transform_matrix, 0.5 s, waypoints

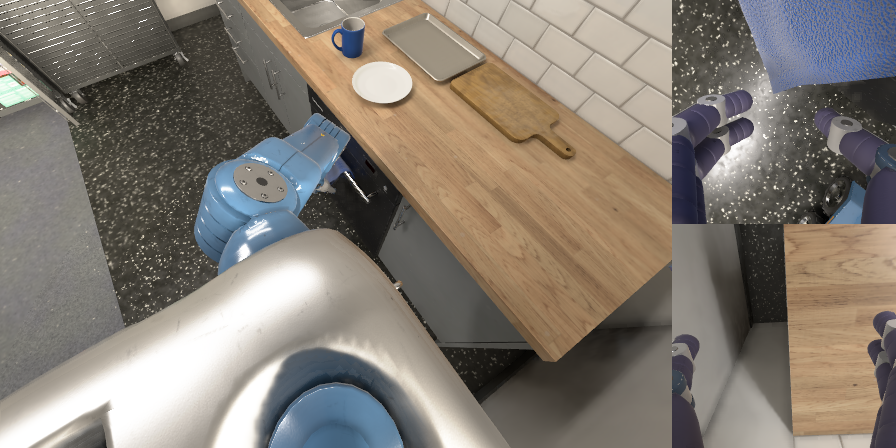R 659 -225 1114, 0 0 -100, 0 100 0, 126, tips 0 -75 146, 12 74 147, -12 74 147. L 370 598 585, 27 27 -92, 58 -81 -7, 46, tips 0 32 146, 12 -31 147, -12 -31 146. Camera 112 51 1553, 20 35 -91, 85 -53 -2
right matrix: -1.000 0.000 -0.003 0.659 0.000 1.000 0.000 -0.225 0.003 0.000 -1.000 1.114; gripper: 0.126; thumb: 0.000 -0.075 0.146; index: 0.012 0.074 0.147; middle: -0.012 0.074 0.147
left matrix: 0.769 0.579 0.271 0.370 0.516 -0.812 0.271 0.598 0.377 -0.069 -0.924 0.585; gripper: 0.046; thumb: 0.000 0.032 0.146; index: 0.012 -0.031 0.147; middle: -0.012 -0.031 0.146

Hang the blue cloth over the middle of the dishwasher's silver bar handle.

right matrix: -1.000 0.000 -0.001 0.660 0.000 1.000 0.000 -0.225 0.001 0.000 -1.000 1.114
left matrix: 0.766 0.580 0.276 0.324 0.512 -0.811 0.283 0.594 0.388 -0.075 -0.919 0.623; gripper: 0.048; thumb: 0.000 0.033 0.146; index: 0.012 -0.032 0.146; middle: -0.012 -0.032 0.146
